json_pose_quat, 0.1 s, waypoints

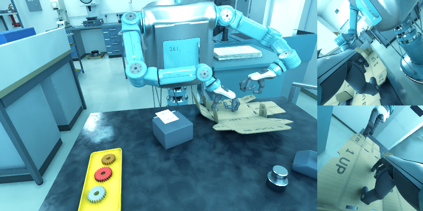R 417 131 6, 0 1 -100, 36 93 1, 37, tips 15 11 112, 15 83 114, 6 43 75. L 352 280 45, -2 -27 -96, 8 96 -27, 25, tips 17 -20 105, 16 -75 108, 7 -44 74. Base. Camera 1129 -250 477, -87 9 -48, 15 99 -8
{"right": {"position": [0.417, 0.131, 0.006], "rotation": [0.000, 0.181, 0.983, 0.005], "gripper": 0.037, "thumb": [0.015, 0.011, 0.112], "index": [0.015, 0.083, 0.114], "middle": [0.006, 0.043, 0.075]}, "left": {"position": [0.352, 0.280, 0.045], "rotation": [0.004, -0.043, -0.990, 0.137], "gripper": 0.025, "thumb": [0.017, -0.020, 0.105], "index": [0.016, -0.075, 0.108], "middle": [0.007, -0.044, 0.074]}, "base": [0.000, 0.000, 0.000]}

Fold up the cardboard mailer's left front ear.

{"right": {"position": [0.417, 0.124, -0.008], "rotation": [-0.002, 0.181, 0.983, -0.010], "gripper": 0.033, "thumb": [0.014, 0.011, 0.113], "index": [0.015, 0.076, 0.115]}, "left": {"position": [0.355, 0.299, 0.004], "rotation": [0.002, -0.044, -0.997, 0.070], "thumb": [0.017, -0.019, 0.106], "index": [0.017, -0.075, 0.107], "middle": [0.007, -0.043, 0.074]}, "base": [0.000, 0.000, 0.001]}
